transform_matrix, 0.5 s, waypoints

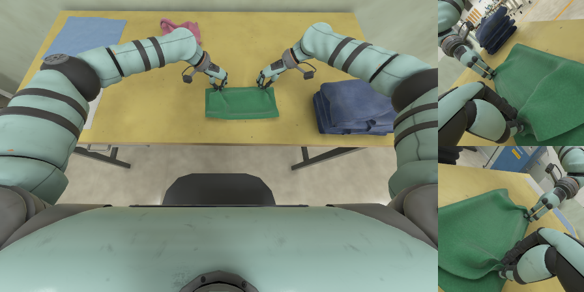R 548 -185 833, -1 3 -100, -3 100 3, 0, tips 12 34 105, 18 45 105, 4 47 107. L 538 -1 834, 0 -4 -100, -2 100 -4, 0, tips 14 -33 104, 18 -42 106, 3 -41 105. Base. Head 0 63. Camera 128 -1 1324, 32 0 -95, 0 -100 0
right matrix: -1.000 -0.026 -0.007 0.548 -0.027 0.999 0.032 -0.185 0.006 0.032 -0.999 0.833; gripper: 0.000; thumb: 0.012 0.034 0.105; index: 0.018 0.045 0.105; middle: 0.004 0.047 0.107
left matrix: -1.000 -0.018 0.002 0.538 -0.018 0.999 -0.035 -0.001 -0.002 -0.035 -0.999 0.834; gripper: 0.000; thumb: 0.014 -0.033 0.104; index: 0.018 -0.042 0.106; middle: 0.003 -0.041 0.105
base: 0.000 0.000 0.000
head: -0.001 1.100

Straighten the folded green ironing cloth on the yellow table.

right matrix: -1.000 -0.026 -0.004 0.557 -0.026 0.999 0.029 -0.186 0.003 0.029 -1.000 0.817; thumb: 0.018 0.069 0.085; index: 0.016 0.025 0.094; middle: 0.004 0.031 0.099
left matrix: -1.000 -0.020 0.005 0.549 -0.020 0.999 -0.034 -0.001 -0.004 -0.034 -0.999 0.818; thumb: 0.017 -0.064 0.086; index: 0.015 -0.019 0.092; middle: 0.004 -0.030 0.098
head: -0.002 1.099
